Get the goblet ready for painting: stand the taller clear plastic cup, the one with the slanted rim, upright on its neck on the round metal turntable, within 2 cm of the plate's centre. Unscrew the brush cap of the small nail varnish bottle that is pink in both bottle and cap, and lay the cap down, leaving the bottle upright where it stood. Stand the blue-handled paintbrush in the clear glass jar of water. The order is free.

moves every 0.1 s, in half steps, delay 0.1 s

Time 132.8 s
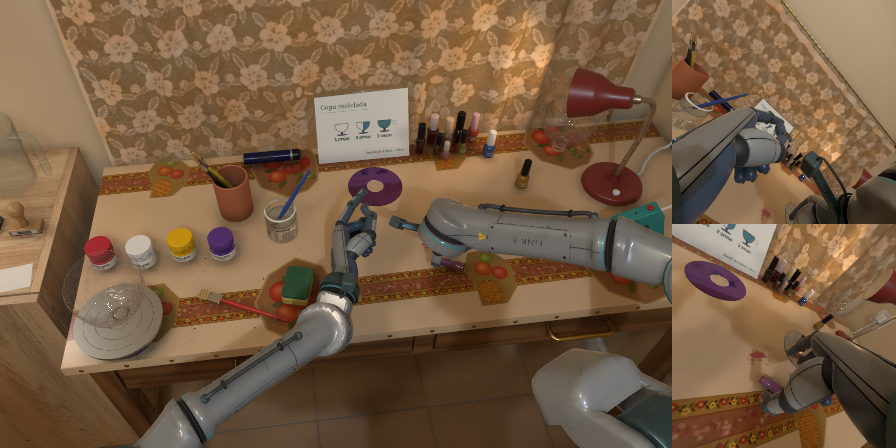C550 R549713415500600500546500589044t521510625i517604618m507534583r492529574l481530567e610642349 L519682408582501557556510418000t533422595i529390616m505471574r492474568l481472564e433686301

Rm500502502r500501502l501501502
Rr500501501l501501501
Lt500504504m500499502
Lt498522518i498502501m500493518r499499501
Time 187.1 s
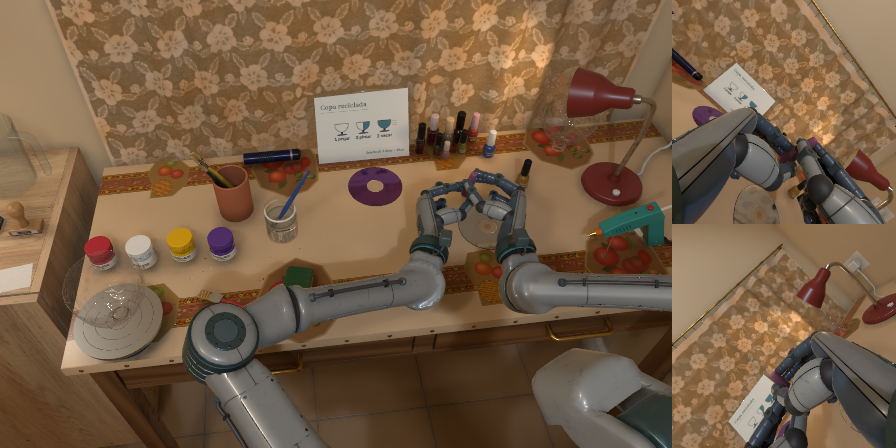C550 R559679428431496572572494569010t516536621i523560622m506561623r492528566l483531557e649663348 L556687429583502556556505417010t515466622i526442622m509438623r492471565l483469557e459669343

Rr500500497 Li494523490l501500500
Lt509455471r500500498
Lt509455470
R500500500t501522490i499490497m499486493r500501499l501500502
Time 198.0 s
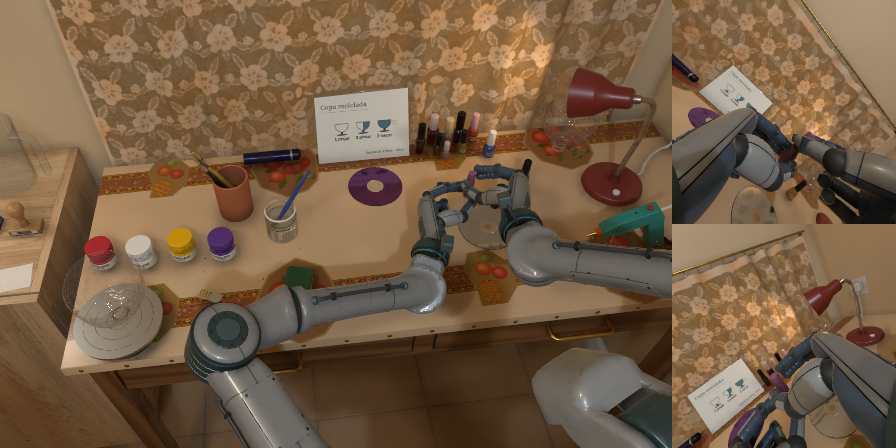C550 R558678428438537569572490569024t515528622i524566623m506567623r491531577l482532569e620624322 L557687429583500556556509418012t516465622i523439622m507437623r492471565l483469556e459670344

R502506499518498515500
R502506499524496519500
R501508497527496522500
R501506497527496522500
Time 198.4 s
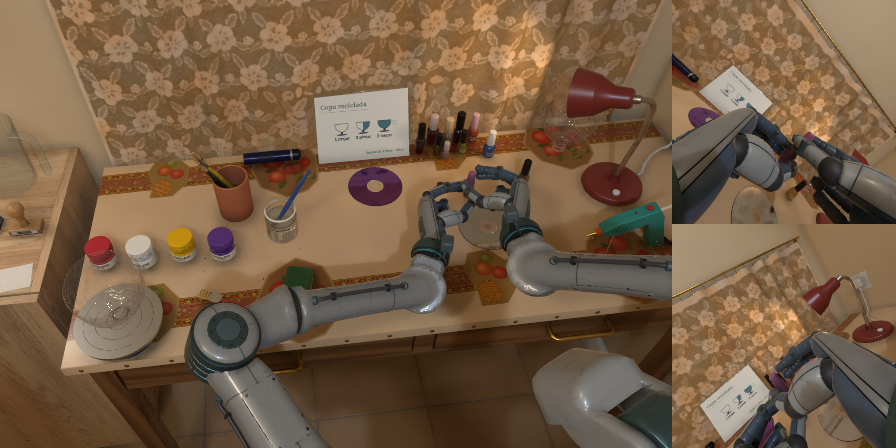C550 R559678428434522572571489569025t515528622i524567623m506567623r491532579l482532570e623626327 L557687429583500556556509418012t516465622i523439622m507437623r492471565l483469556e460670344

R499506498523496517500
R500504500515498512500
R500502500509498507500
hold
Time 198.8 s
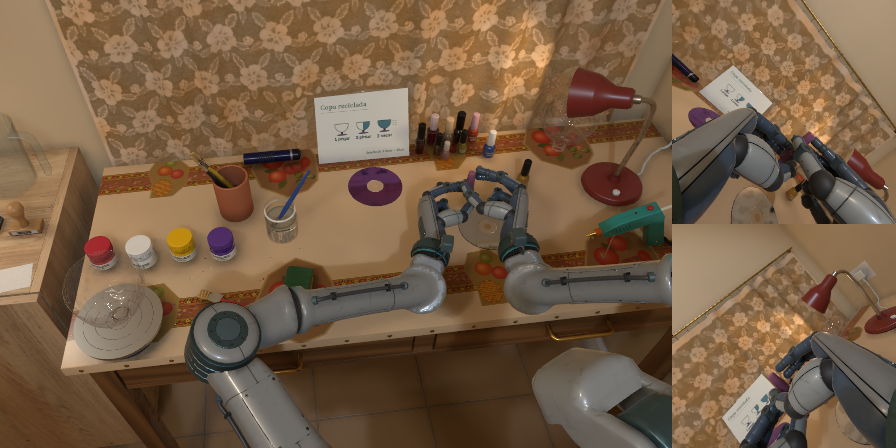C550 R559678428430501572571487569025t515528622i524567623m506567623r491532579l482532570e622630333 L557687429583500556556509418012t516465622i523439622m507437623r492471565l483469556e460670344

hold
hold
R499500503t500506500i500495500m500494500
R497502503502500499500
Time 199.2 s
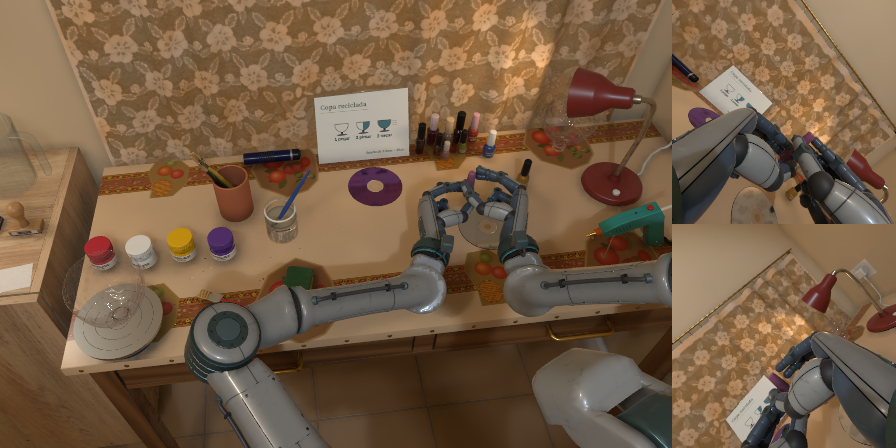C550 R559678428430499571571487569024t515528622i524567623m506567623r491532579l482532570e621630334 L557687429583500556556509418012t516465622i523439622m507437623r492471565l483469556e460670344

Rt500506500i500495500m500494500
Rt500505500i500495499m500494500 Lt500488495i500505499m499509496r500500498
Rt499500500i500495499m500498500
Rm500499499
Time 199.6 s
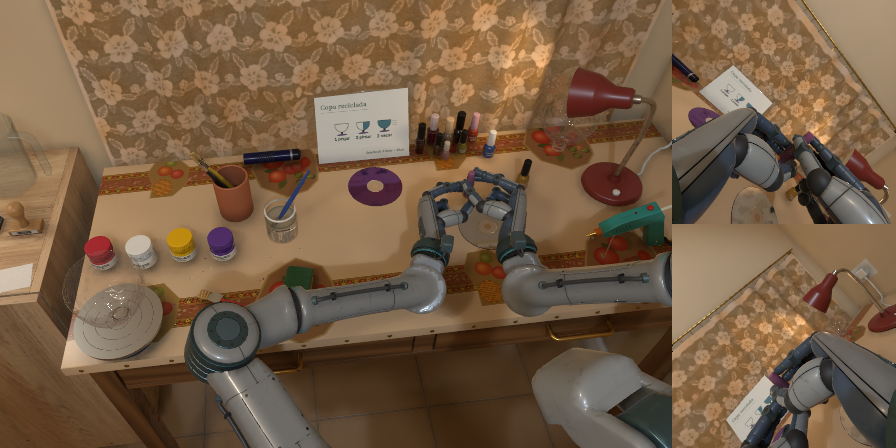C550 R558679428430498571571486569012t516533623i524561622m507561624r491532579l482532570e621630334 L557687429583500556556509418012t515465621i524439622m506437623r492471564l483469556e459670344

Rt500506498i499501500m500495498
Rt501513496i499499500m499493498r500499496l501500498
Rt502518493i499496499m499491496l502499496
Rt501516494i499493499m499490496r500499496
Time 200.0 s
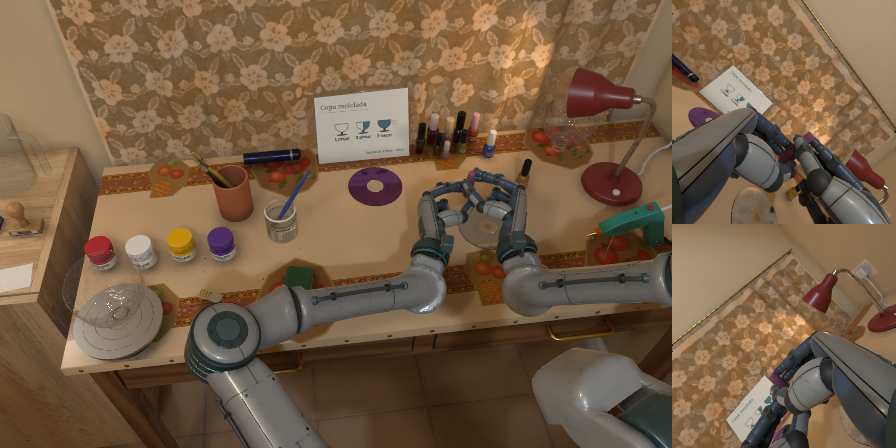C550 R558679428430498571571486569011t516535622i523561622m506560624r491531577l482532569e621630334 L557687429583500556556509418012t515466621i524439622m506438622r492471564l483469556e459670344

Rm499489495r500499496l502499496
Rr500499496l501499496
Rr500499496l501499496 Lt501483493i499507498m500511495l501500502
Rr500499496l501500496 Lt504470485i497515496m499518491r499499500l501500503
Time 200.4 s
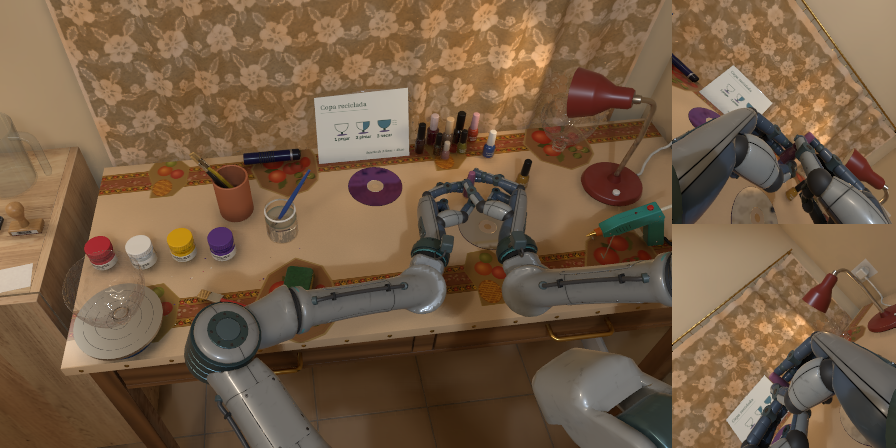C550 R558679428430498571571486569009t516535622i523559622m506560624r492530573l483530563e621630334 L557687429583500556556509418012t515466621i524439622m506438622r492471564l483469556e459670344

Rt500515494m500490496r500499496l501500497 Lt506460475i496521493m499524487l501500502
Rr500499496l501500497 Lt506460474i496521492m499524486
Rr500499496 Lt506459473i497522491m500524486r500500498
Lt506459474i499523491l501500500
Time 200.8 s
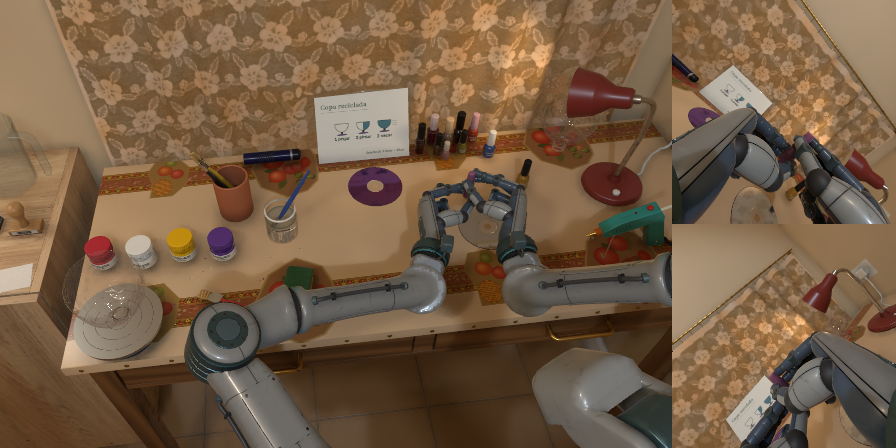C550 R558679428430499571571486569009t516535622i523559622m506559624r492529568l484530559e621630334 L557687429583500556556509418010t515465621i519440622m504439622r492471565l483469557e460670344

Rr500500496l500501499
Rt500519492i499493498m499488495 Li494521492
R499500503t503533483i498485495m499481490r500501498l500501501
Rt505542472i496478491m498475485r500501498
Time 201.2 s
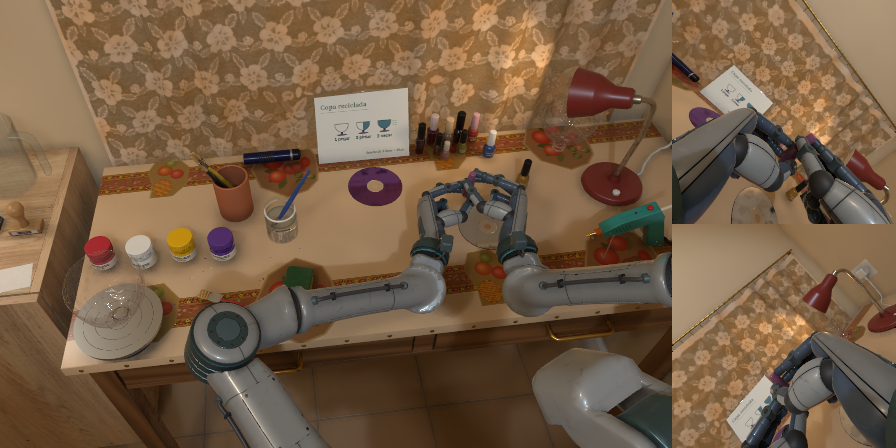C550 R558678428430498571571486569009t516535622i523559622m506559624r492529566l483531557e621630334 L557687429583500556556508418009t516465621i531442622m506439622r492471565l483469557e459670344

Rt505543472m500475485l500500501
Rt505543471m500474485r500500497
Rm498475485l501500500
Lt506459473i489521492m499525486
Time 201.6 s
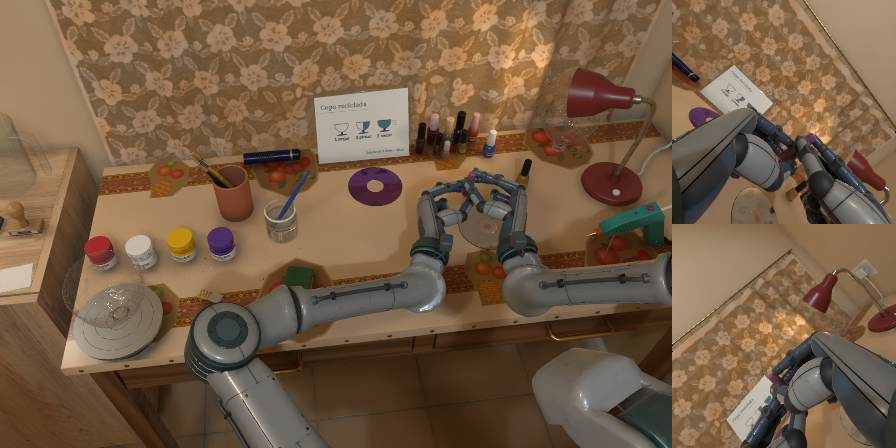C550 R558679428430498571571486569007t517535622i527557622m506558623r492529565l483531558e621630334 L557687429583500556556508418009t516465621i530442622m506439622r492471565l483469557e459670344

R499500503499498498500
R500500506499478498500 Li489522491
R503498509499454498500
R506498513499438498500
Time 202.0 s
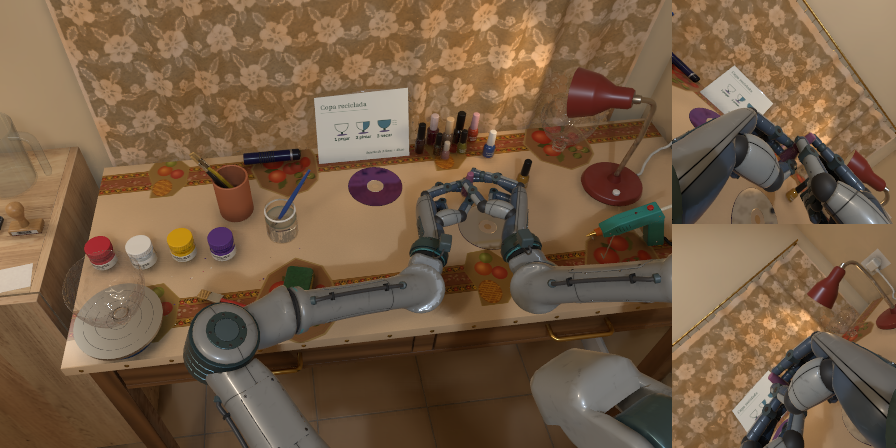C550 R558678428422499563562486577007t517535622i527557622m507558623r493529564l483531557e625631334 L557687429583500556556508418009t516464621i528441622m506438623r492471565l483469557e459670344

R506498513499430498500
R505502509499442496500
R504502507499456496500t506545470m497477487e579588513
R503500508499462498500e556580515 Lt507458472
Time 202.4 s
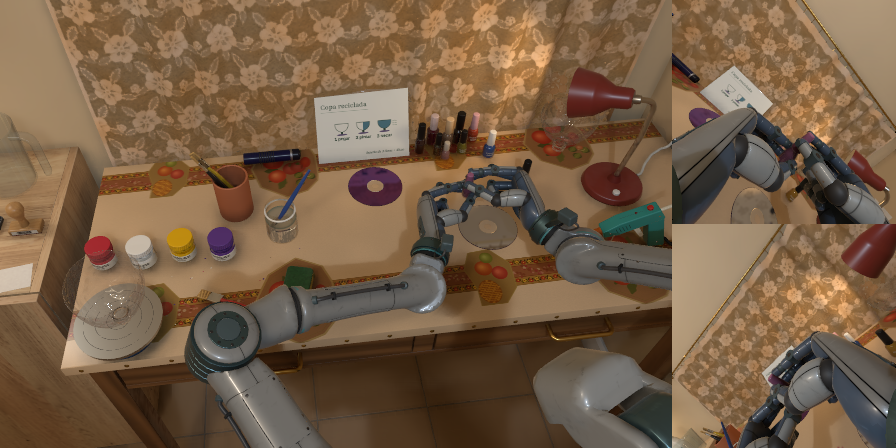C550 R558678429403501523523486596007t516534623i526555621m507557622r493529564l483531557e648646336 L557687429582500557556509418009t516465621i526442622m506439622r492471565l483469557e459670344

R507500508499472498500t506543473i494486494m498479489
R506502504499486498500t507546469i493484493m497478488
Rm498479488
Rt505547468 Lm499522488
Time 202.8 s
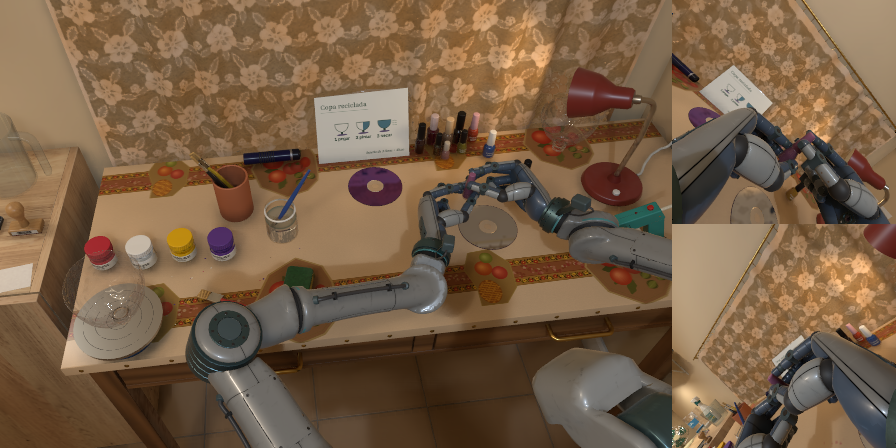C550 R559679429400503507507487599007t518533623i528554621m506555622r493529564l483531557e656657338 L557687429583500556556509418008t517465621i526443622m506441622r492471565l483469557e460670344

Rm498480489
Lt505462478i495518493m499519490
Lt504469484i495514495m500515492r500500498
Lt503475488i494511496m500512494
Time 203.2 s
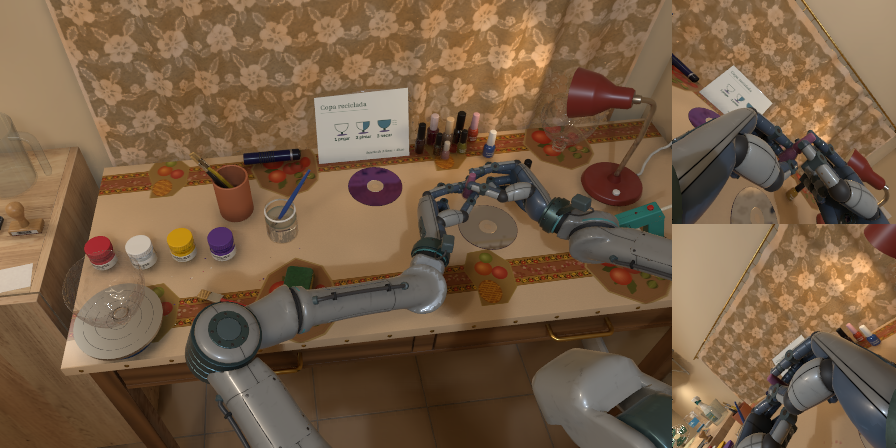C550 R559678429400503507507487599007t517533623i528554621m506555622r493529564l483531557e656657338 L557687429583500556556509418008t517465622i528443622m507441622r492471564l483469557e460670344

Lt502478491i493509497m499510496
Ri491483493m498481489 Lt502480492i497507498m498509496
Lt502482493i499505499m498508497
Ri492482492 Lt502483494i500505499m499508497
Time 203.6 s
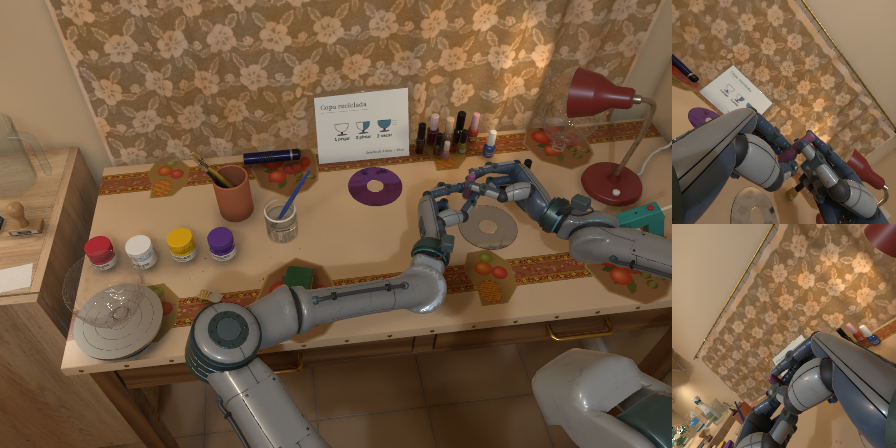C550 R559679429400503507507487599007t517533623i527554621m506556622r493529564l483531557e656657338 L557687429583500556556509418010t516466622i522442622m507440622r492471564l483469557e460670344

Rt504543473i493485494m498484491 Lt501485494i500504499m500507497
Rt503537480i496489496m499488494l500501500
Rt502529486i500493498m499491496r499500498l500500499 Lt501486495
Rt500521492i501498500m498496499 Lt501490497i500502500m500504499
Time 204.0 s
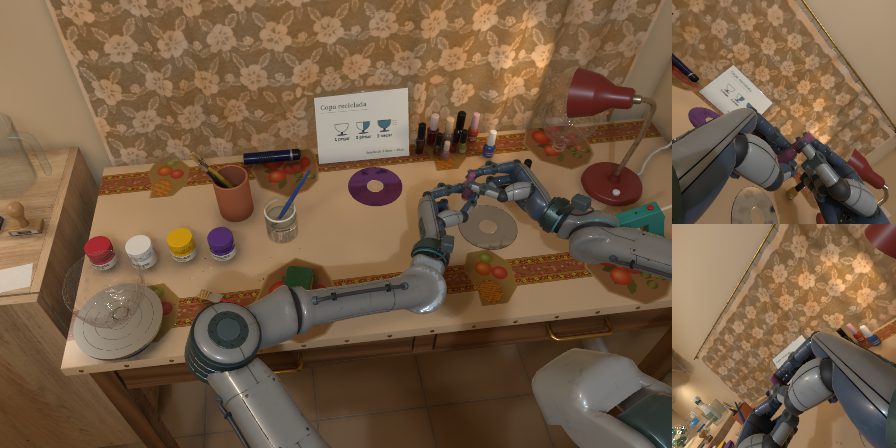C550 R559678429400503507507487599008t516534623i522556621m508556623r492529564l483531556e656657338 L557687429583500556556509418009t516465622i523442622m507440622r492471564l483469557e460670344

Rt499520492i500497499m499495498 Lt501491497
Ri499495498m499493497l501500501
Ri499493498 Lm499504498
Lt501495499i499502500m500502499r500500499
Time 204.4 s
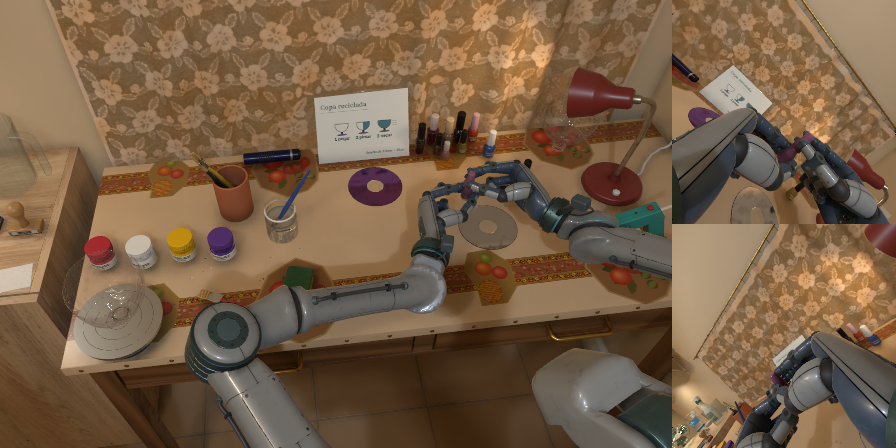C550 R559679429400503507507487599009t517535622i523559622m507558624r492529563l483531556e656657338 L557687429583500556556509418010t516465622i523441622m507440623r492471564l483469557e460670344

Rt498518493i499494499 Lt500499500i500501500m500501500r500500499l500500501
Lt500502500i500498500m500498500r499500500l499500500
Rt498517493m500493497 Lt500503500i500496501m500496500r499500500l501500500
Lt500507500i500490501m500492500r500500502l500500502
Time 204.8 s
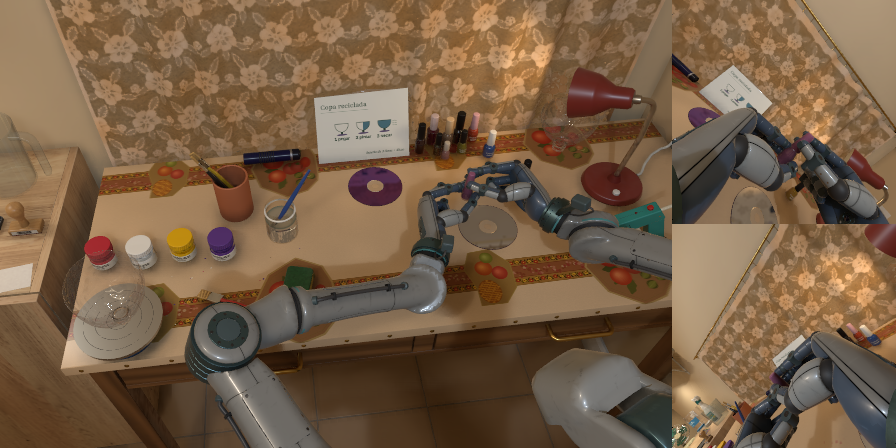C550 R559679429400503507507487599009t516535622i523559622m507559624r492529563l483531556e656657338 L557687429583500556556509418013t515467622i523439623m507438623r492471564l482469557e460670344

Ri500495499 Lt500509500i500490500m500489500r500499507l500500505
Rt499516494 Li500493500m499490500r500499505l500500507
Rt500512496i500498500m499492497 Lm499497500l500499509
Rt501511496 Lt500501500m500501500r499499503l500500506
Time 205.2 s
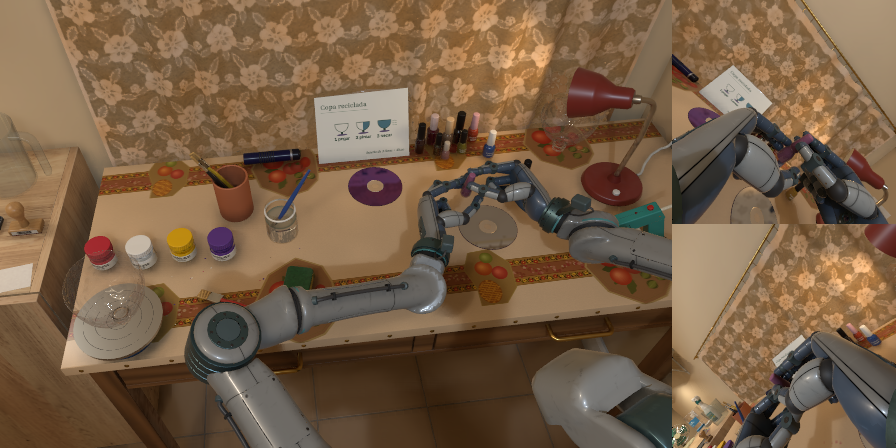C550 R559679429400503507507487599009t514535622i523558622m508561624r492529563l483531556e656657338 L557687429583500556556509418033t515476622i523429624m506426623r492470570l483469562e460670344

Lm500503500r499499503l500500505
Lr499499503l500499504
Lr500499503
R500498500500504500500 Li501500500r500499503l501499502
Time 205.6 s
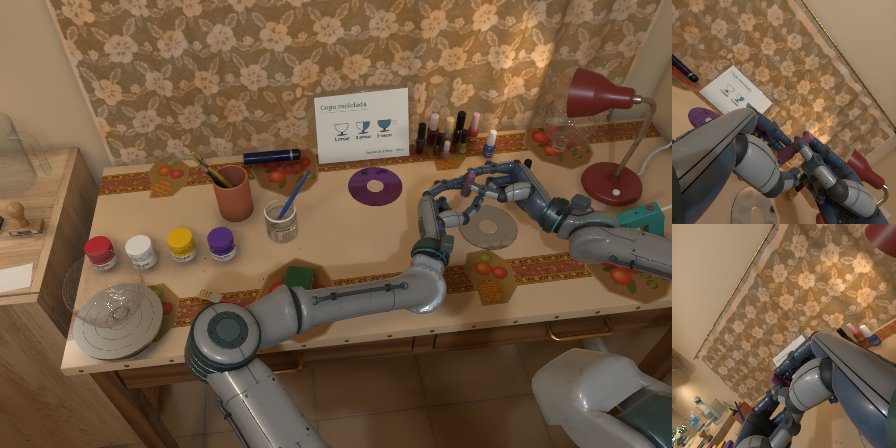C550 R559679429400503507507487599010t514535622i523559622m507561624r492529563l483531556e656657339 L557687429583500556556509418032t515476622i523429623m506429623r491469575l482469568e460670344

R499498496501516502500 L497500499l501499502
R497498492501528502500 L497500497
R496500493501534502500 Lr500500501
R496502495503536501500t502513495i499497499m499490496
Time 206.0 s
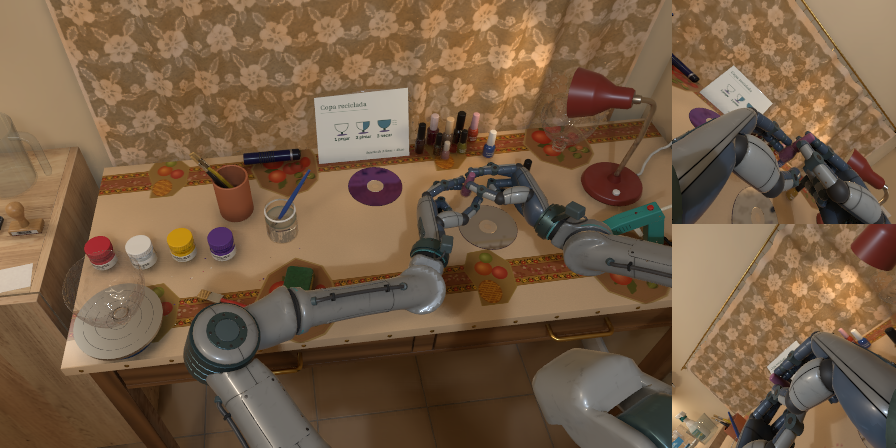C550 R559678429402501521521486597010t514535622i523559622m507561624r492529563l483531556e655654337 L557687428583500556556509418032t515476622i524429623m506429623r491468578l482468570e459670343

R499502496502534499500t502514495i499496499m499489495
R499500496500534500500t502515494i499495499
R498498494501534502500 L500500500
R496500495501536502500
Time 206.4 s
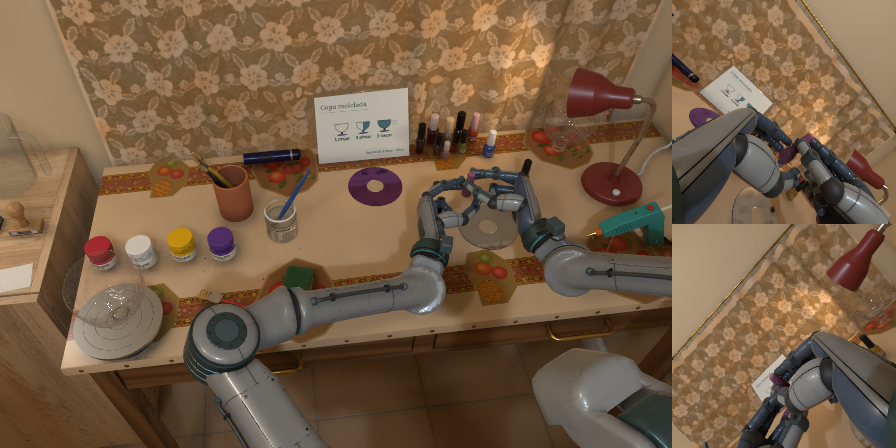C550 R559679429411501545545486588009t515535622i523559622m507560624r492529563l483531556e644642336 L557687428583500556556509418032t515476622i524429623m506429623r491468578l482468570e459670343

R496500495501536502500
R494500496501534502500
R494498496503534501500
R494498496503530501500
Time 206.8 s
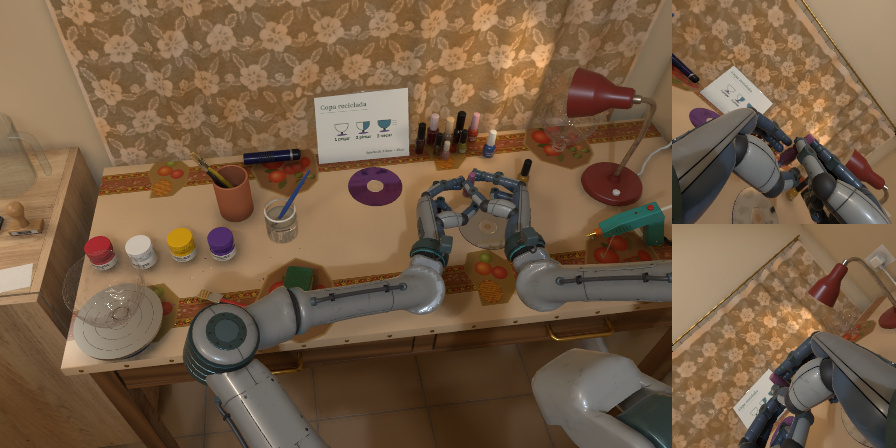C550 R559679429425500567566486574009t515535622i523559622m507560624r492529563l483531556e631635336 L557687428583500556556509418032t515476622i524429623m506429623r491468578l482468570e459670343

R495498498501516502500
Rt501512496i500498500m498491497
hold
R500500500
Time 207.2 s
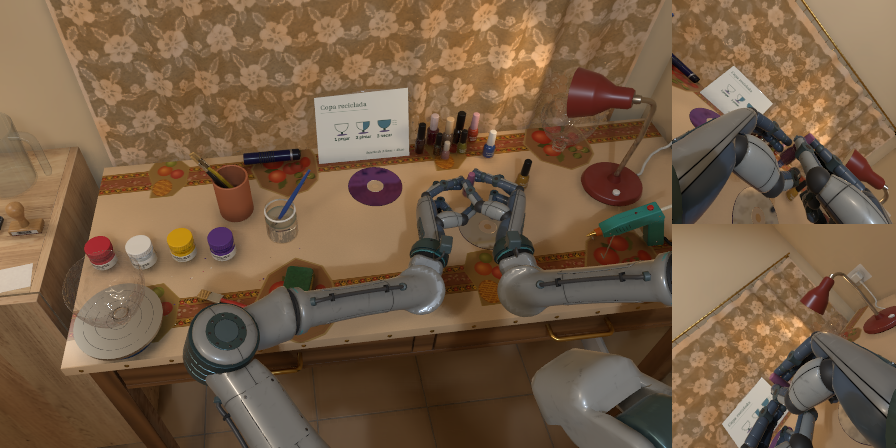C550 R558679428433499574573486566009t515535622i523559622m507560624r492529563l483531556e623632336 L557687428583500556556509418032t515476622i524429623m506429623r491468578l482468570e459670343

Rm500491496
hold
hold
hold
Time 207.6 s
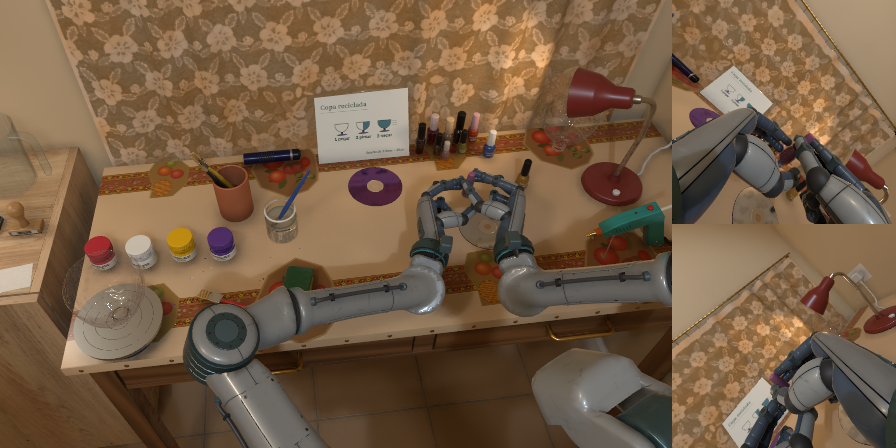C550 R558679428433499574573486567010t516535622i523559622m507559624r492529563l483531556e623632336 L557687428583500556556509418032t515476622i524429623m506429623r491468578l482468570e459670343

Lt500494500i500506500m500505500
hold
Lt500494500i500507500m500505500
L500502500t500495500i500507499m500505500
Lt500495500i500506499m500505500
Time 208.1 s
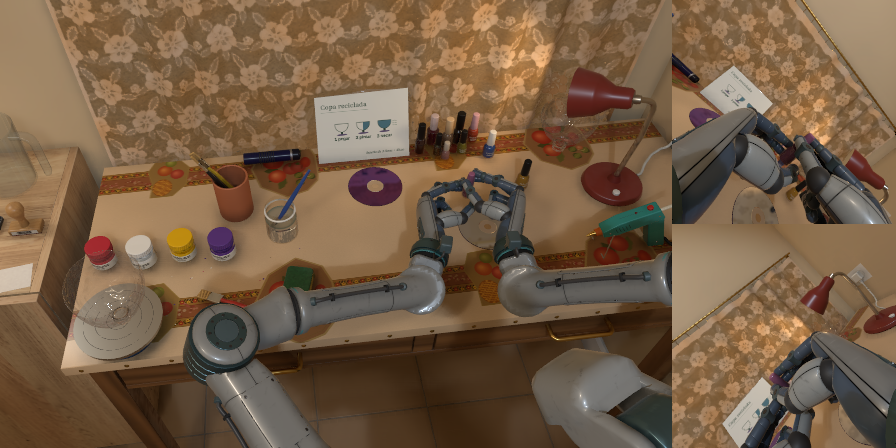C550 R558679428433499574573486567010t516535622i523559622m507559624r492529563l483531556e623632336 L557687428583500556556509418021t515471622i524435623m506434623r491468578l482468570e459670343

Lt500495500i500504499m500505500
Lt500499499i499499500m500501499
Lt500493497i499501500m500503498r500501498l500500499
Lt501488495i499505499m500506497r500501496l501501496
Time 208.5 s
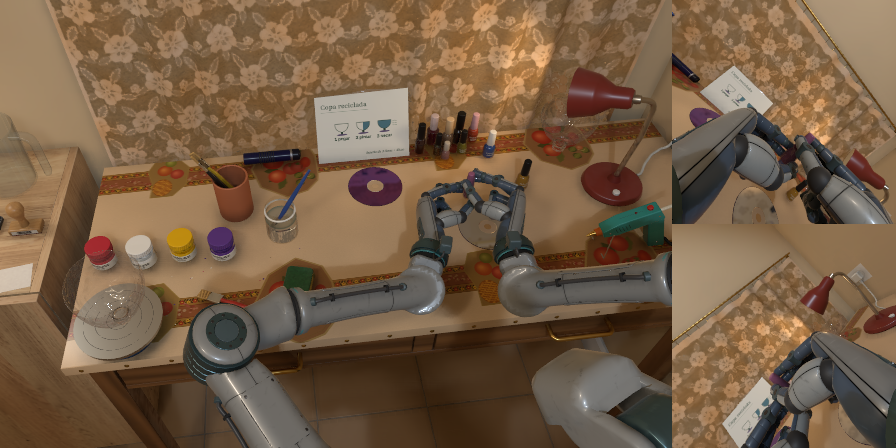C550 R558679428433499574573486567010t516535622i523559622m507559624r492529563l483531556e623632336 L557688428583500556556509418015t515468623i524438623m506437623r491468578l482468570e459670343

Lt501486495i499507499m500508497l502501496
Lr500501496l502500496
Li499507498m499509497r500501496l502500496
Lt501487495r500501496l501501496
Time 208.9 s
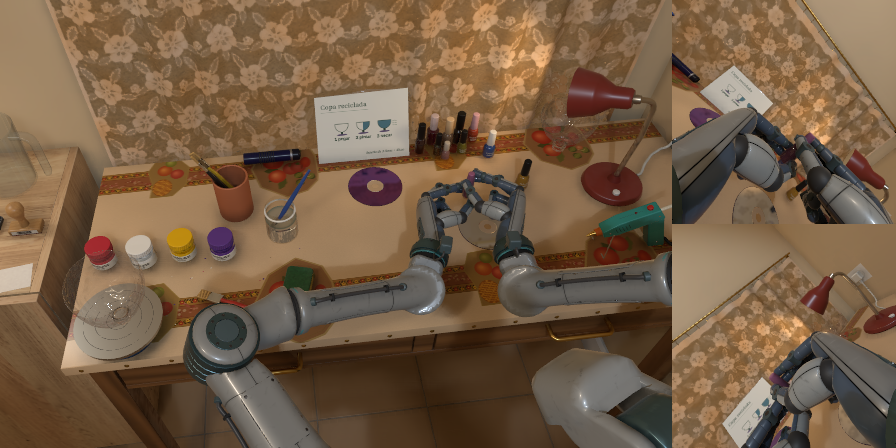C550 R558679428433499574573486567010t516534622i523559622m507559624r492529563l483531556e623632336 L557688428583500556556509418012t516465621i524439623m507437623r492469575l483469566e459670343

Lr500501496l501501496
Lr500501496l500501496
hold
Lr500501496l500500498
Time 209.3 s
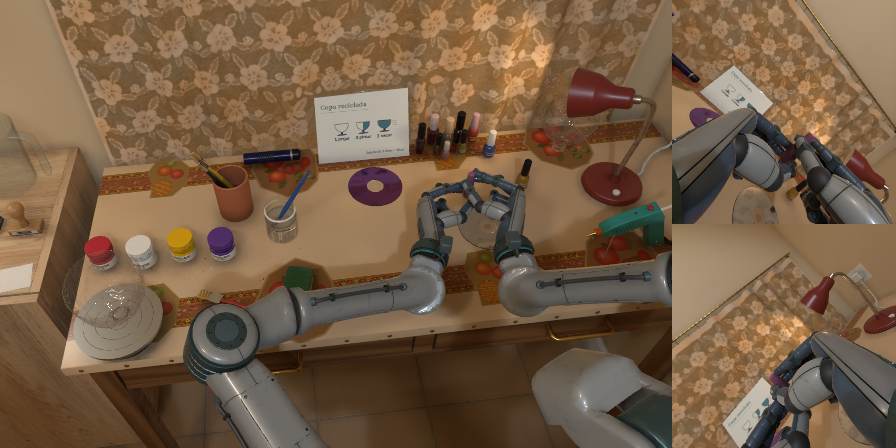C550 R558679428433499574573486567010t516534622i523559622m507559624r492529563l483531556e623632336 L557688428583500556556509418012t516466621i524439622m506437623r492471569l483470559e459670343

hold
Lr500500496l500499498
Rt499512496
hold
Lr500500497
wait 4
Lt501483494i498509498m500511496l501500502
Lt503469484i497516495m499518491r500499500l501500503
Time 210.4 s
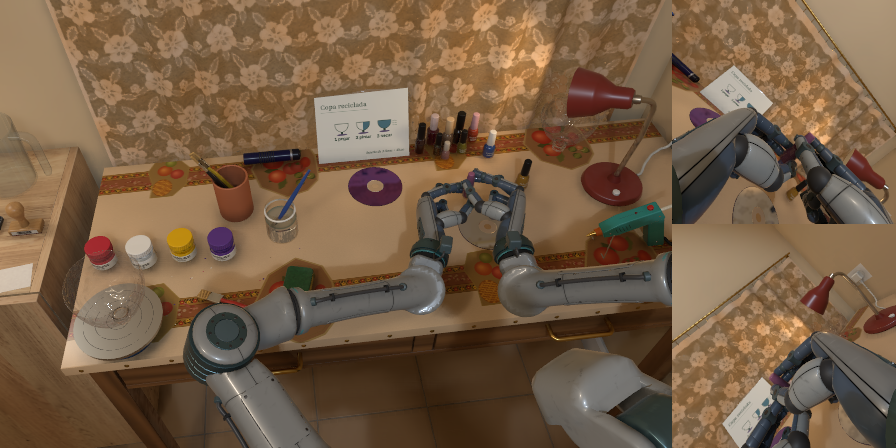C550 R558679428433499574573486567010t516534622i523559622m507559624r492529563l483531556e623632336 L557688428583500556556509418012t516466621i524439622m506437623r492471564l483469556e459670343

Lt506459474i496523491m498524487l501500502
Lr499500499
Lt506459473i497524490m498525486
Lm497524487l501500500
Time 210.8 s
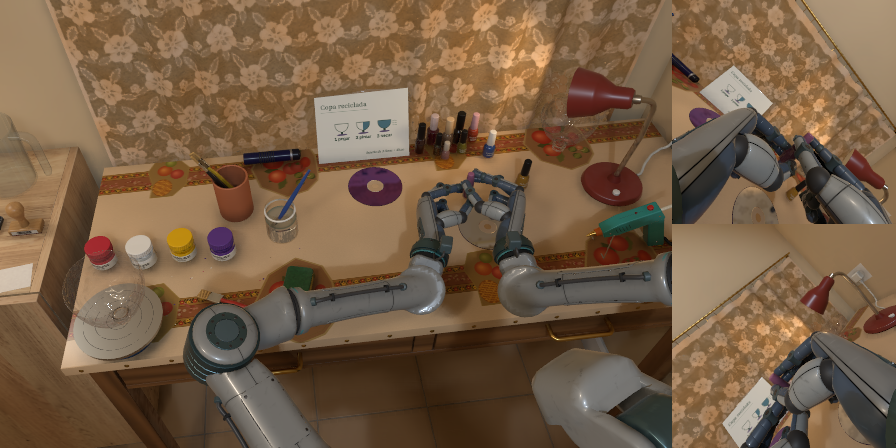C550 R558679428433499574573486567010t515534622i523559622m507559624r492529563l483531556e623632336 L557687428583500556556509418010t515464621i521440622m508439622r492471565l483469557e459670343

Rt501517493i500496499m499489495r500501500l501500502 Lt505464480i499520493m497520490r500500497l500500499
Rt503530486i498489497m498483491r500501501l501500504 Lt504466481i499519493m498519490
Rt506542473i497481493m498475485l501500503 Lt505462477i499522492m498521489
Rt507544470i496479491m499473483l501500501 Li498521492
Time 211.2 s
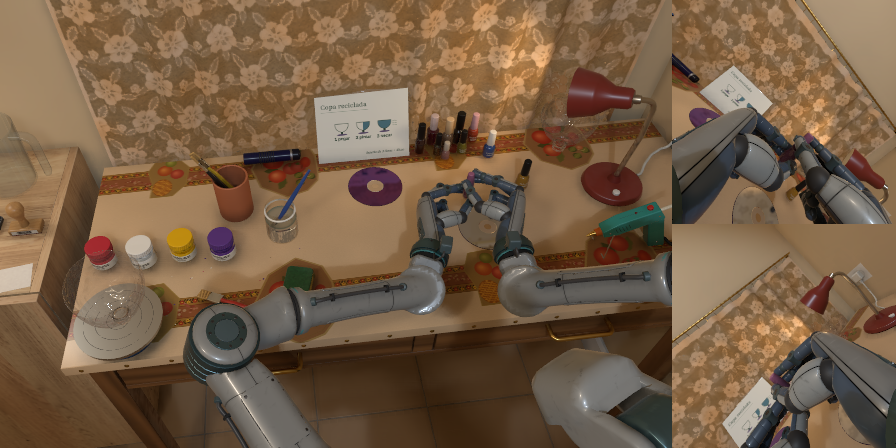C550 R558679428433499574573486567008t515535622i523558622m504559624r492530565l483531558e623632336 L557687428583500556556509418010t515465622i521440622m506439623r492471564l483469556e459670343

Rt506540474i497481493m501476486r500499498 Lt504467482i501519494m499518491
Rt507544470i494481492m499474483l501500499 L498502501t506463479i504522492m499519490
Lt506460475i502524491m499522488
R501498502502498499500 Lt506458473m497523487l501500501
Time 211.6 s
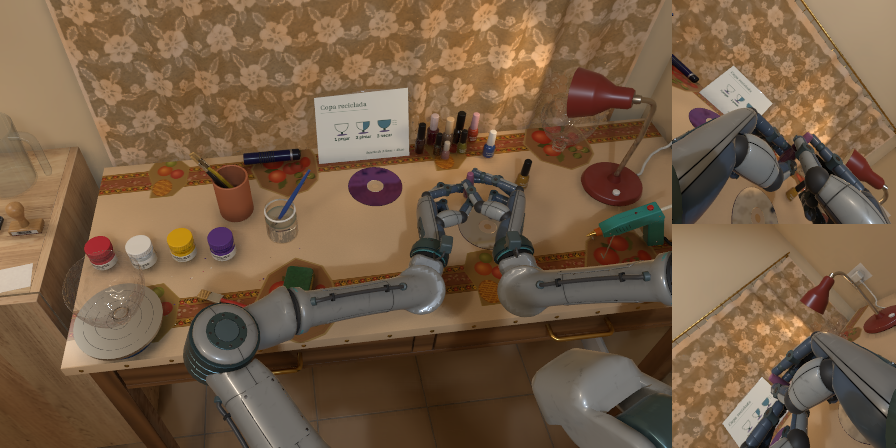C550 R558679428433499574573486567007t516535622i527556622m506558623r492529564l483530557e623632336 L557687428583500556556509418010t516465622i520441622m510440622r492471563l483469556e459670343

R504498505500484500500i492483493m498474484 Lm495524486
R504498507500470500500 Li498523491m497524486
R506500506499462498500 Li497522491m499523487
R506500504499462498500i499479492
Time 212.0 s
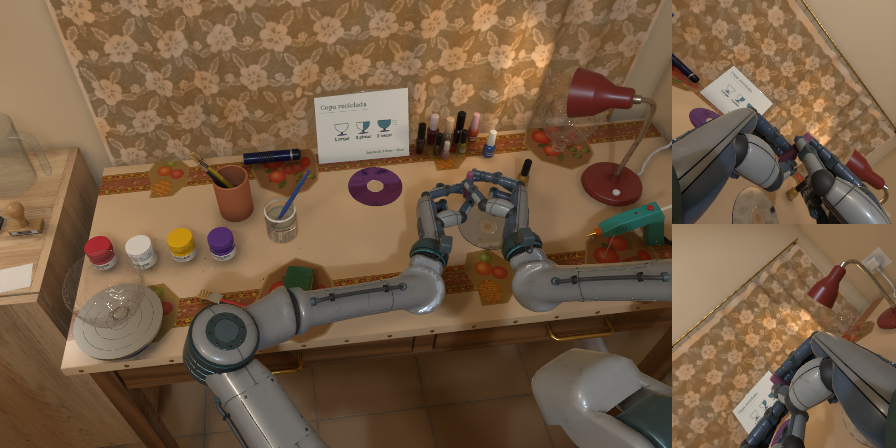C550 R558678429422499563563486577007t514536622i520558622m506558623r492529564l483530557e629634336 L557687428583500556556509418010t515465622i521440622m507440622r492471563l483469556e459670343

R505502502499476498500 Lt503463478i498518493m498518490l501500500
Lt502466481i495512496m499517491
Lt502462477i494514495m497520489
Rt506540475i502484494m499479488r499500498l500501500 Lt505459474i496519493m496522488l500500501
